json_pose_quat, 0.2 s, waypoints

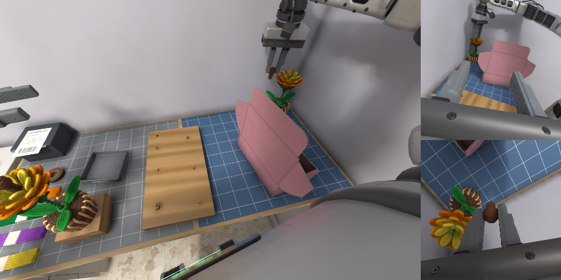R 501 -414 1036, 0 1 -100, 46 89 1, 20. L 429 183 1130, 1 -100 -2, -100 -1 0, 56. Base. Head -22 52. Camera 110 -29 1300, 57 -24 -78, -38 -92 0
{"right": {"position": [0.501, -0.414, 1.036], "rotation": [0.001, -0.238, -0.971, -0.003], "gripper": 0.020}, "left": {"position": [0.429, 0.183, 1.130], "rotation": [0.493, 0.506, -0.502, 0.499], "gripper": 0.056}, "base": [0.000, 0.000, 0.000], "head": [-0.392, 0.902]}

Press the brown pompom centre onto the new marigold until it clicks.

{"right": {"position": [0.502, -0.471, 1.042], "rotation": [0.000, -0.238, -0.971, -0.001], "gripper": 0.000}, "left": {"position": [0.429, 0.184, 1.130]}, "head": [-0.390, 0.901]}
